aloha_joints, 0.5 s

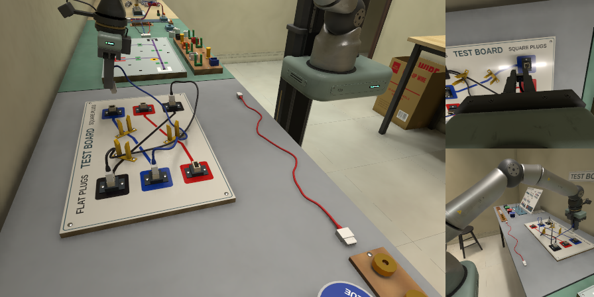R joints 73 54 -19 62 18 55 -2, 122 -712 908, 0 -22 -98, -100 0 0, 14. Torso joints 486. Camera 823 -648 1172, -78 27 -57, 30 95 4
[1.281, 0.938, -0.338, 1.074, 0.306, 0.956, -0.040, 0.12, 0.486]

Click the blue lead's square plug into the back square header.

[1.328, 1.019, -0.321, 1.034, 0.321, 0.910, -0.074, 0.07, 0.486]
